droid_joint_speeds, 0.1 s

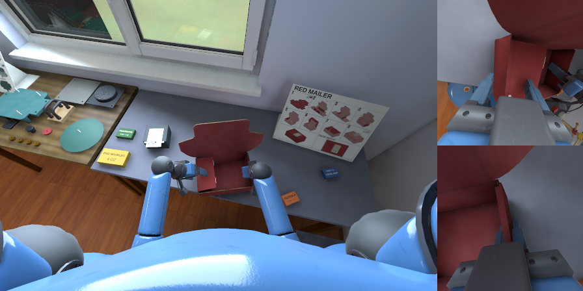R joints -9 -12 103 -2 -66 5, 446 -165 25, 42 3 -91, 8 -100 1, 13. L joints -6 -10 111 26 -86 10, 408 80 85, 19 -47 -86, 0 -88 47, 68. Torso joints 717. Base. Head -2 59. Camera 94 -1 867, 51 -2 -86, -4 -100 0

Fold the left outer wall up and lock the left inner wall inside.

[0.00, 0.00, 0.00, 0.00, 0.00, 0.00, 0.92, -0.67, 0.06, 0.06, -0.83, 0.05, 0.66, 0.27, 0.000, 0.000, 0.000, 0.00, 0.00, 0.00]
